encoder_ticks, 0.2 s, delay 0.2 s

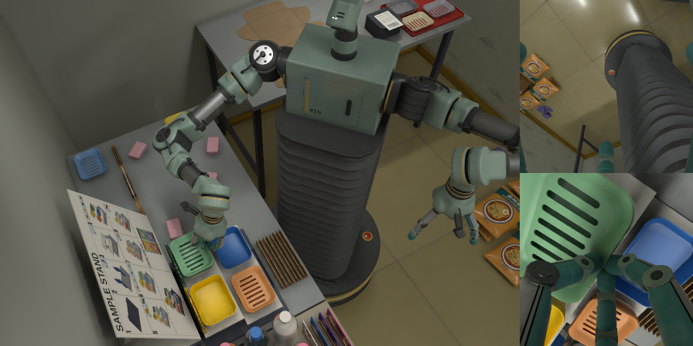R joints 61 36 -62 105 111 -139 -29, 515 -224 159, 14 -16 -98, -75 63 -21, 0, tips 0 -12 146, 5 3 146, -6 3 146. L joints 113 73 -86 124 -121 137 -41, 344 360 378, -1 0 -100, 72 -70 -1, 142, tips 0 82 147, 71 -41 147, -71 -41 147. Torso joints 454. Base. Camera 1030 209 1419, -52 -25 -82, -38 92 -4
2744,2457,1342,3241,3308,463,1714,0,0,-12,146,5,3,146,-6,3,146,3330,2876,1072,3462,669,3609,1579,142,0,82,147,71,-41,147,-71,-41,147,454,0,0,2048

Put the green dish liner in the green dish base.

2741,2456,1343,3240,3304,465,1712,0,0,-4,142,-3,-1,140,2,-1,140,3330,2876,1072,3461,668,3609,1579,142,0,82,147,71,-41,147,-71,-41,147,454,0,0,2048
